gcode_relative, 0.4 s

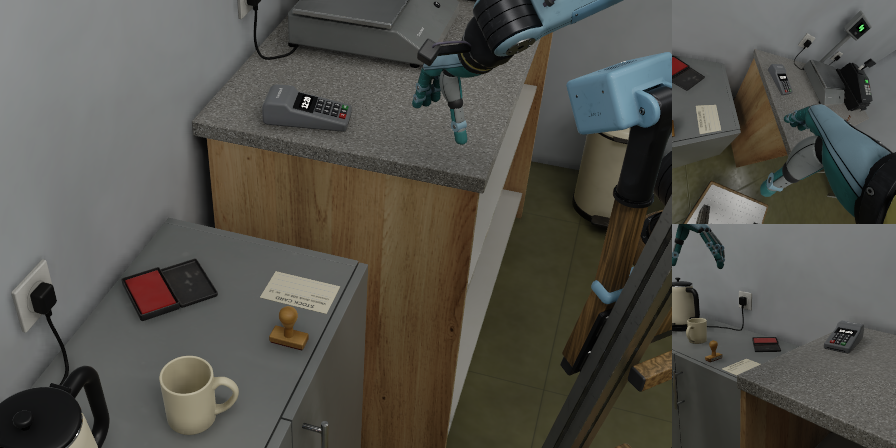R 440 300 384, 0 0 -100, 100 0 0, 96, tips 15 -12 123, 21 106 124, 4 106 125, -13 107 122, -28 104 102. Camera -557 971 1103, 71 -35 -61, -44 -90 1

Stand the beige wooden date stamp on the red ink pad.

G91 G1 X3.1 Y33.4 Z-30.0 A-0.2 B-1.6 C16.3 S77.6
M100 (thumb) 0.1 14.0 0.9
M100 (index) -0.1 -13.6 1.1
M100 (middle) 0.0 -14.7 0.0
M100 (ring) 0.1 -14.0 0.1
M100 (little) 0.1 -7.9 4.5
